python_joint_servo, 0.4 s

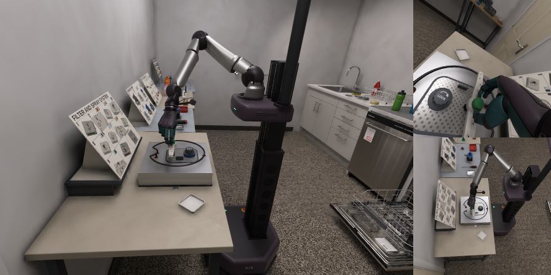R joints 32 63 51 108 -33 18 -50, 470 161 156, -1 -5 -100, 22 97 -5, 38, tips 15 20 124, 24 73 125, 7 74 125, -10 40 65, -22 39 59. Torso joints 889. Base. Camera 415 1124 589, -11 -91 -40, -99 9 6
arm.servo_j([0.554, 1.094, 0.892, 1.884, -0.583, 0.322, -0.876])
arm.gripper.move(0.038)
arm.move_thumb(0.015, 0.020, 0.124)
arm.move_index(0.024, 0.073, 0.125)
arm.move_middle(0.007, 0.074, 0.125)
arm.move_ring(-0.010, 0.040, 0.065)
arm.move_little(-0.022, 0.039, 0.059)
torso.move(0.889)
base.move(0.000, 0.000, 0.000)

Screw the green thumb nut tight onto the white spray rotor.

arm.gripper.move(0.028)
arm.move_thumb(0.015, 0.025, 0.125)
arm.move_index(0.024, 0.066, 0.125)
arm.move_middle(0.007, 0.066, 0.125)
arm.move_ring(-0.010, 0.040, 0.066)
arm.move_little(-0.021, 0.039, 0.059)
